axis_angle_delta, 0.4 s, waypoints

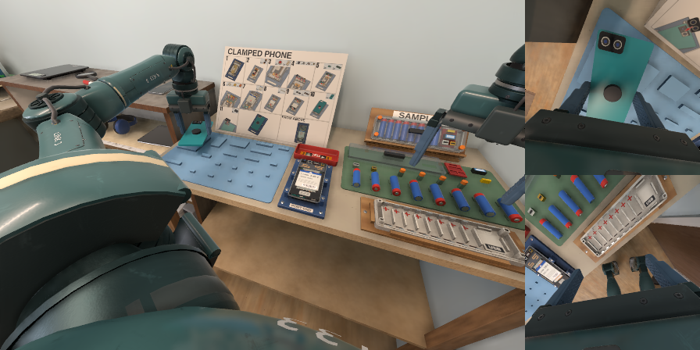R 479 38 175, 0 0 -100, 0 -100 0, 110. L 327 657 64, 1 0 -100, 72 -69 0, 75. Base. Head 48 40. Camera 86 63 380, 51 57 -64, 74 -67 0

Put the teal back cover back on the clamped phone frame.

right position: 0.0 0.0 0.0
left position: 5.1 -16.1 0.6; rotation: -0.03 -0.03 -1.00 8.0; gripper: 6.5
base: 0.0 0.0 0.0
